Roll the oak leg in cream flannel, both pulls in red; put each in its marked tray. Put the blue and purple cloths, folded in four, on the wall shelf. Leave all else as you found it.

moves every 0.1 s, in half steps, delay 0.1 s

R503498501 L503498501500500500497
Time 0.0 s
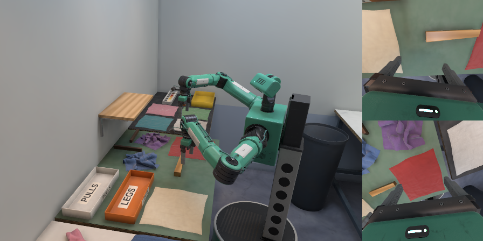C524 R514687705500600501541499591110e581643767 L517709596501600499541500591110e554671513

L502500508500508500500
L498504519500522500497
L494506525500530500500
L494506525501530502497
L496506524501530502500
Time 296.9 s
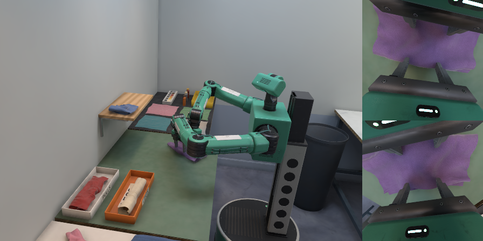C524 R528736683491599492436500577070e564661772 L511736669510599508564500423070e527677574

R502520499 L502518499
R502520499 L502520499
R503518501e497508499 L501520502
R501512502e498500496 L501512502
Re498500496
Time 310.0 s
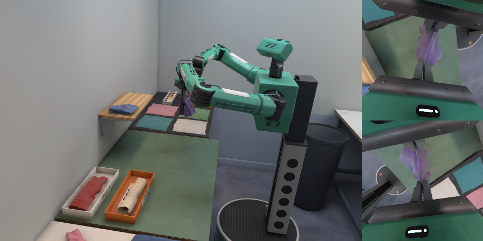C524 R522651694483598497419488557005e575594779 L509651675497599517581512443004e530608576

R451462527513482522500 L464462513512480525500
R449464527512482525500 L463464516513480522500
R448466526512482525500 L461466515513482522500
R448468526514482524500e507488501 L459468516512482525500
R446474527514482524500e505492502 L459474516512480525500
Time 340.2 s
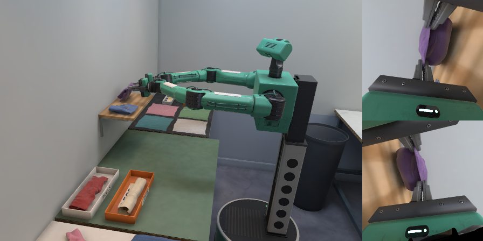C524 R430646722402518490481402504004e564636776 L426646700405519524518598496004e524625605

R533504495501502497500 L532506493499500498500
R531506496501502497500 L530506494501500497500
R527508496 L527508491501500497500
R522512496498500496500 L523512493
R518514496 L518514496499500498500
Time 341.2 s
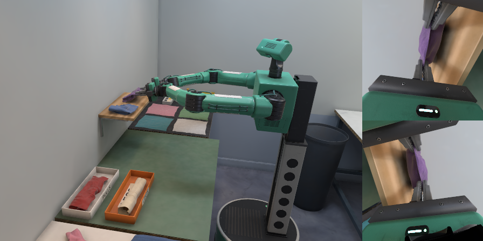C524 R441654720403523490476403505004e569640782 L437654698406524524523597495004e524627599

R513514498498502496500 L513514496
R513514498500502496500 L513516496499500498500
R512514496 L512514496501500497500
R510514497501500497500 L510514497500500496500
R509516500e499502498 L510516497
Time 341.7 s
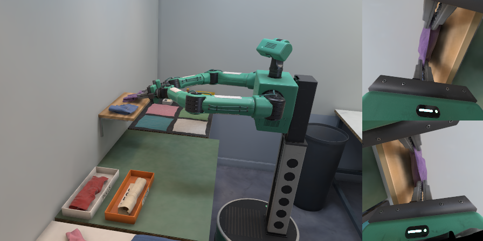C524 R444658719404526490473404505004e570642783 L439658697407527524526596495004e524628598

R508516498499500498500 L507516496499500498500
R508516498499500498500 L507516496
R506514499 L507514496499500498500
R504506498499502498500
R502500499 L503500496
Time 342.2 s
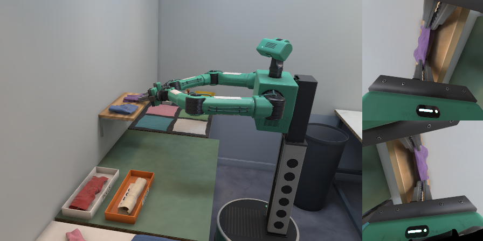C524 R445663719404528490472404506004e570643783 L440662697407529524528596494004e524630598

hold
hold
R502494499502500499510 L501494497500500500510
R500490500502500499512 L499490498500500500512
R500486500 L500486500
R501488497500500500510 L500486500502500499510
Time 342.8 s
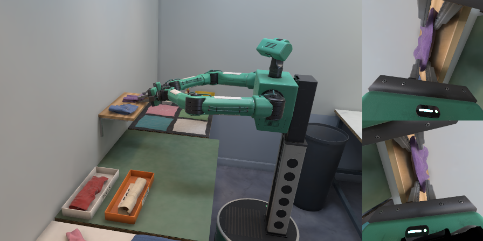C524 R445661719405528490471404506016e570642783 L440661697407529524528596494016e524629598

R499488498 L500488500
R499488498501500502510 L500488500500500500510
R499488498 L500488500
R500490500500500500510 L500488500501500502510
R500488500 L500488500
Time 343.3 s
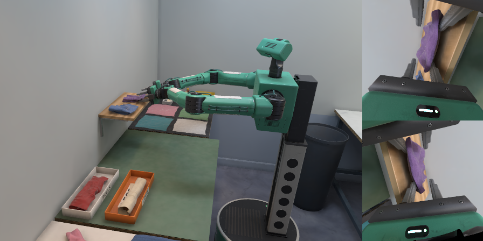C524 R444659719404528490472404506046e570640783 L439659697407529524528596494045e524628598

R499488498500500500510 L499488498500500500510
R501488497 L501488497
R502488499 L502490499
R510492497 L510494497
R518498496 L520498495
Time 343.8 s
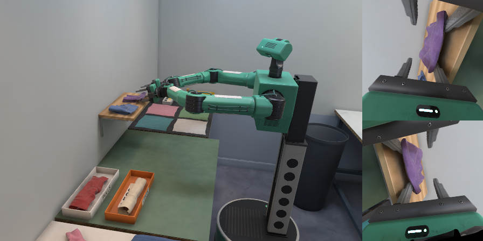C524 R444656719405528490471404506056e570639783 L439656697407529524528596495056e524627598

R528500493 L528500493e501494493
R536498491e511502513 L534500492e500496491
R539498492 L539498492
R539498489 L540496491
R539502492 L538500490
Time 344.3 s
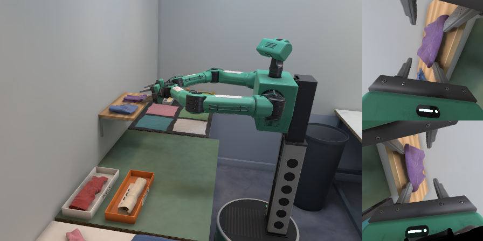C524 R453657718405528490471404506056e573640787 L448657695407529524528596495056e524626593

R538498490 L536500491
R538500490 L537500493
R536500491 L536498491
R522498494 L522498494
R508498498
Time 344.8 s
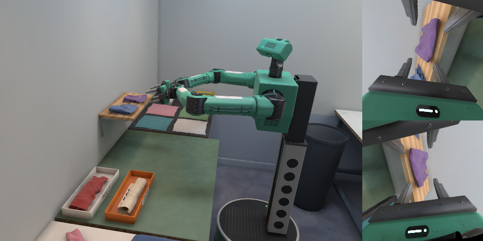C524 R462657716405528490471404506056e576641791 L457657693407529524528596495056e525627590

L502500499
hold
hold
hold
R503496496
R503496496 L503496496
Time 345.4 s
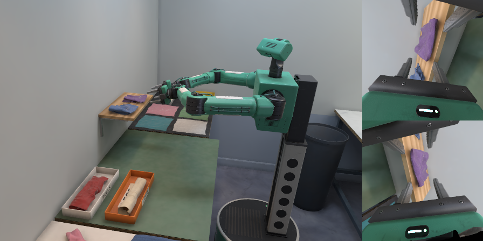C524 R461657716405528490471404506056e576641791 L457657694407529524528596495056e525627590

Le500492504
hold
hold
hold
R522482500501502497507 L520484481499500498508
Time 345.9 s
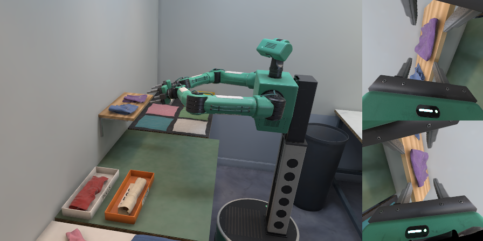C524 R462657716405528490471405506056e576641791 L457657693407529524529596494056e525625590

R542468504501506493514e508470512 L533468464497498495514
R549460505501506493500e512466516 L538460455497498495500
R545462505501506493500e511472513 L533462455499498494503
R538464508501506493500e507472510 L526466454498498492500
R533464508501506493505 L524464453498498492503
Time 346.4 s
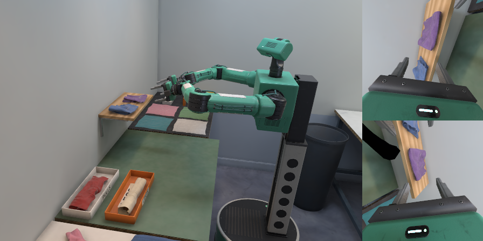C524 R472647718406534495466406507070e580633795 L465648682409535522534594493073e527618578

R532466511502506490500 L524466453498498492500
R532460511501506493503 L521462452497498495503e514470460
R535466512501506493500 L522466449496500493500
R533466513503506492503 L521466447498500492503
R530468512502506490500 L516468446498498492500
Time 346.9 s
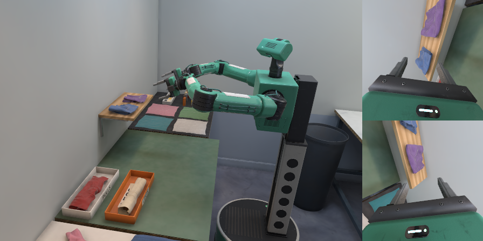C524 R482637722409542502458409508081e583625797 L471638667412542520541591492082e532612565

R529466513500506491503 L513466445498498492503
R528466515501506493500 L512466443498498492500
R528466515501504493503 L512464443497498495500
R526466516501504493500 L508466440496498493500e527484455
R525468519502506490500 L506466439498500492505e531482454
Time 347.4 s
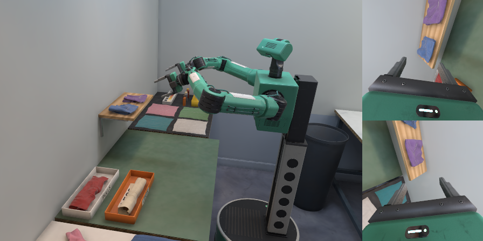C524 R488630726413548506452413509087e586618799 L473630653414548518547588490085e539608552

R521466521502506490500 L503468438498500492500
R518470518501506493500 L502470441499498494500
R511482513 L501480462498498496500
R504494504501502497503
hold
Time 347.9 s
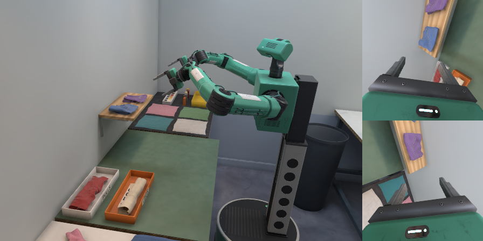C524 R491624730416553510448415510090e588614800 L474624641417553517552585490090e545606543

hold
hold
hold
hold
hold
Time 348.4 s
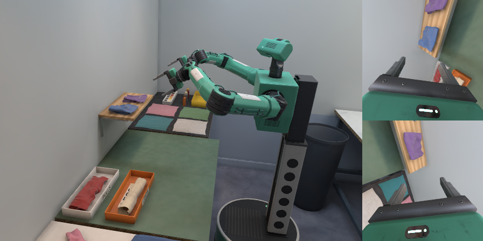C524 R491624730416553510448415510090e588614800 L474624641417553517552585490090e545606543

hold
hold
hold
hold
hold
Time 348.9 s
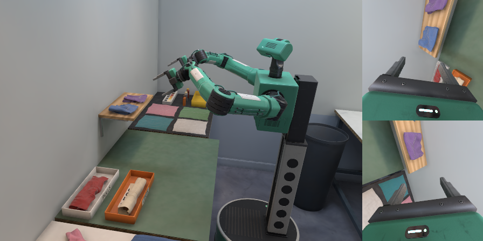C524 R491624730416553510448415510090e588614800 L474624641417553517552585490090e545606543

hold
hold
hold
hold
hold
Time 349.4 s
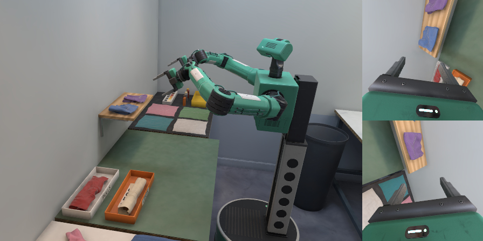C524 R491624730416553510448415510090e588614800 L474624641417553517552585490090e545606543

done
